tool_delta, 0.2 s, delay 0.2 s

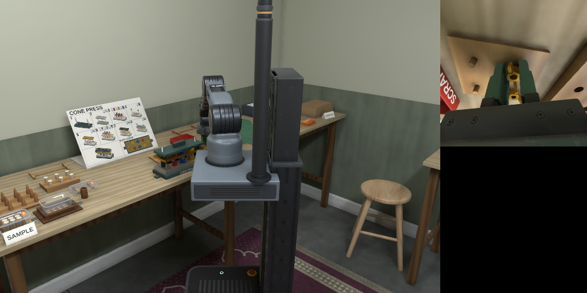R -80 703 1923, 0 100 0, 86 0 -50, 18. Base. Camera 733, 0 35 94, 100 1 0

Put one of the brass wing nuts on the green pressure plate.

R465512438500500492482 B500500500
